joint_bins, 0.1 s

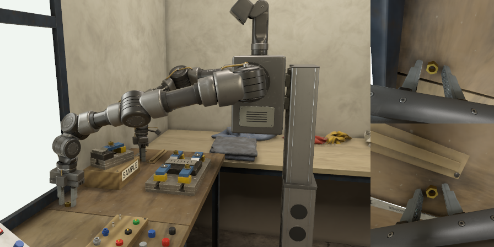R joints 89 12 -125 62 -57 15 -66, 623 -199 15, 0 0 -100, -52 85 0, 37. L joints 80 10 -130 18 -59 33 24, 697 354 16, 7 1 -100, -100 -3 -7, 37. Torso joints 804. Base. Camera -6 1362 542, 24 -95 -21, -97 -25 -1

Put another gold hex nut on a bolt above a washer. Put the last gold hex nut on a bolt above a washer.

128 128 128 128 128 128 128 0 128 128 128 128 128 128 128 0 128 128 128 128
